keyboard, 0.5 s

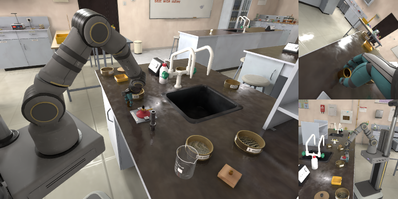R -103 483 752, 0 100 0, -47 0 88, 24, tips 12 21 104, 21 57 105, 6 57 105. Camera 503, 1 52 85, 100 -2 0

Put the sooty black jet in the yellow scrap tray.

> d1 r49 s1 z12 thumb 0 -7 0 index 0 5 0 middle 0 6 1
